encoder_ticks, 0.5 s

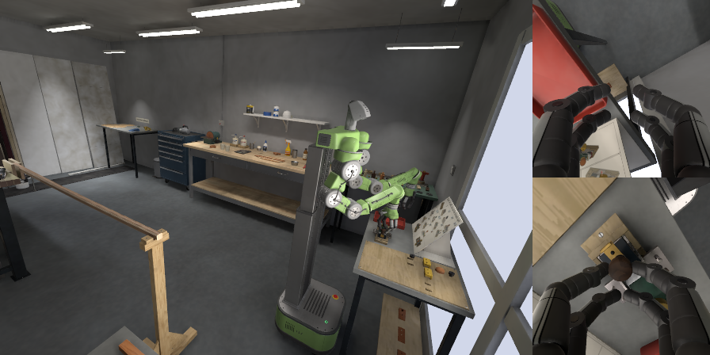R joints -46 -23 72 65 118 151 22, 346 74 62, 0 0 -100, -78 62 0, 22, tips 18 -20 147, 18 19 147, -18 10 143, -18 -8 143. L joints 38 -1 64 52 113 156 -48, 441 476 97, 0 0 -100, 54 84 0, 26, tips 18 21 146, 18 -21 147, -18 -21 147, -18 21 147. Torso joints 761. Base. Camera 278 -1432 766, -44 84 -32, 87 49 8
1529,1783,2871,2785,3387,3762,2296,22,18,-20,147,18,19,147,-18,10,143,-18,-8,143,2476,2038,2781,2641,3334,3824,1506,26,18,21,146,18,-21,147,-18,-21,147,-18,21,147,761,0,0,2048

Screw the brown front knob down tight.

1556,1758,2874,2807,3388,3756,3018,7,18,-11,144,18,7,143,-18,9,144,-18,-8,144,2476,2038,2776,2645,3336,3821,1508,26,18,21,146,18,-21,147,-18,-21,147,-18,21,147,763,0,0,2048
